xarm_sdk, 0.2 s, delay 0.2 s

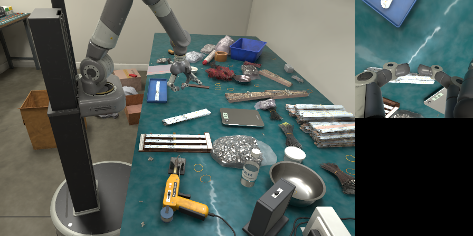R 489 84 114, 6 1 -100, 95 31 6, 14, tips 0 -20 158, 30 122 159, 0 18 160, -30 122 159. Base. Camera 40 -1093 727, 30 79 -54, 95 -32 5
arm.set_servo_cartesian([488.8, 84.4, 114.0, 176.4, 0.3, 107.8])
arm.set_gripper_position(80)
arm.move_thumb(0.0, -20.0, 157.6)
arm.move_index(30.3, 122.5, 159.0)
arm.move_middle(0.0, 17.6, 160.0)
arm.move_ring(-30.3, 122.4, 159.1)
base.move(0.0, 0.0, 0.0)

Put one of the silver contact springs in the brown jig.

arm.set_servo_cartesian([525.7, 195.5, 114.0, 175.9, -0.2, 87.7])
arm.set_gripper_position(81)
arm.move_thumb(0.0, -19.8, 157.6)
arm.move_index(30.3, 125.6, 156.0)
arm.move_middle(0.0, 17.6, 160.4)
arm.move_ring(-30.3, 125.5, 156.0)
base.move(0.2, 0.0, 0.0)
